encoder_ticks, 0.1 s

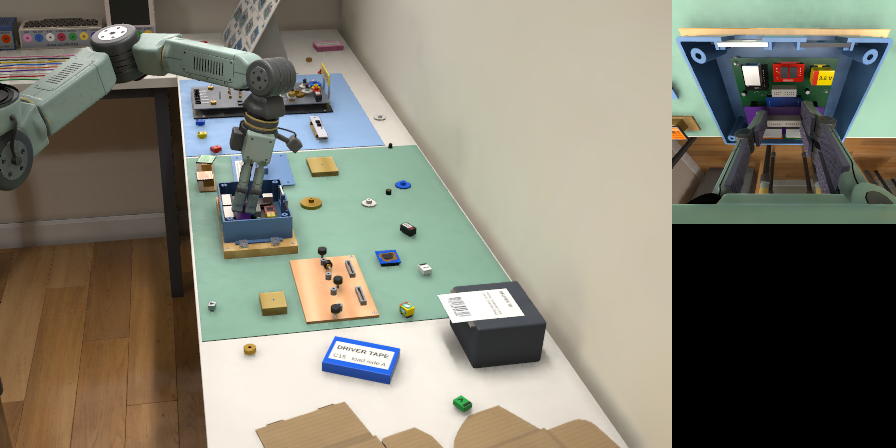R joints -57 103 85 103 66 101 -47, 662 40 850, -23 0 -97, 0 -100 0, 42. Torso joints 568. Base. Camera 542 -1400 1578, 18 86 -48, 98 -19 2
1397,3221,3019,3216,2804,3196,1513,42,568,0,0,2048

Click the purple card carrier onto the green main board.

1397,3223,3019,3219,2807,3195,1511,57,569,0,0,2048
